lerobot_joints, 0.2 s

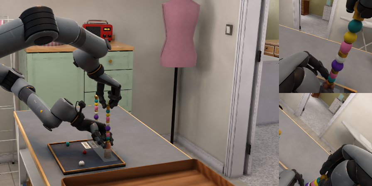R joints 111 59 -110 93 -94 46 -124, 620 -92 228, -1 0 -100, 100 9 -1, 8, tips 17 35 123, 25 60 124, 6 59 124, -13 40 64. L joints 53 31 -81 92 6 -56 148, 621 -85 64, 29 -65 -70, -85 -51 12, 10, tips 17 -28 123, 25 -63 125, 6 -45 64, -14 -43 56. Torso joints 708. Base. Camera 78 -1494 640, 42 88 -23, 90 -43 4
{"right_j1.pos": 110.6, "right_j2.pos": 59.3, "right_j3.pos": -109.9, "right_j4.pos": 92.7, "right_j5.pos": -94.1, "right_j6.pos": 46.0, "right_j7.pos": -124.0, "right_grip.pos": 8, "right_thumb_x.pos": 16.9, "right_thumb_y.pos": 34.5, "right_thumb_z.pos": 122.8, "right_index_x.pos": 24.6, "right_index_y.pos": 59.6, "right_index_z.pos": 124.3, "right_middle_x.pos": 5.6, "right_middle_y.pos": 58.7, "right_middle_z.pos": 124.0, "right_ring_x.pos": -13.2, "right_ring_y.pos": 40.5, "right_ring_z.pos": 64.2, "left_j1.pos": 53.2, "left_j2.pos": 30.6, "left_j3.pos": -80.5, "left_j4.pos": 92.2, "left_j5.pos": 5.9, "left_j6.pos": -56.1, "left_j7.pos": 147.7, "left_grip.pos": 10, "left_thumb_x.pos": 17.0, "left_thumb_y.pos": -28.0, "left_thumb_z.pos": 123.5, "left_index_x.pos": 25.0, "left_index_y.pos": -63.2, "left_index_z.pos": 125.1, "left_middle_x.pos": 5.6, "left_middle_y.pos": -44.9, "left_middle_z.pos": 63.7, "left_ring_x.pos": -13.5, "left_ring_y.pos": -42.6, "left_ring_z.pos": 56.3, "t1.pos": 708.1, "forward.pos": 0.0, "left.pos": 0.0, "turn_left.pos": 0.0}

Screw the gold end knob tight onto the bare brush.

{"right_j1.pos": 114.4, "right_j2.pos": 51.1, "right_j3.pos": -111.7, "right_j4.pos": 89.5, "right_j5.pos": -97.6, "right_j6.pos": 60.9, "right_j7.pos": -95.7, "right_grip.pos": 0, "right_thumb_x.pos": 18.7, "right_thumb_y.pos": 49.8, "right_thumb_z.pos": 117.2, "right_index_x.pos": 23.6, "right_index_y.pos": 50.7, "right_index_z.pos": 121.5, "right_middle_x.pos": 5.6, "right_middle_y.pos": 49.9, "right_middle_z.pos": 121.2, "right_ring_x.pos": -13.2, "right_ring_y.pos": 40.5, "right_ring_z.pos": 61.2, "left_j1.pos": 53.3, "left_j2.pos": 30.6, "left_j3.pos": -80.5, "left_j4.pos": 92.2, "left_j5.pos": 6.0, "left_j6.pos": -56.1, "left_j7.pos": 147.7, "left_grip.pos": 0, "left_thumb_x.pos": 20.5, "left_thumb_y.pos": -38.9, "left_thumb_z.pos": 121.3, "left_index_x.pos": 23.9, "left_index_y.pos": -52.9, "left_index_z.pos": 122.0, "left_middle_x.pos": 5.6, "left_middle_y.pos": -45.0, "left_middle_z.pos": 63.7, "left_ring_x.pos": -13.4, "left_ring_y.pos": -42.6, "left_ring_z.pos": 56.2, "t1.pos": 708.1, "forward.pos": 0.0, "left.pos": 0.0, "turn_left.pos": 0.0}
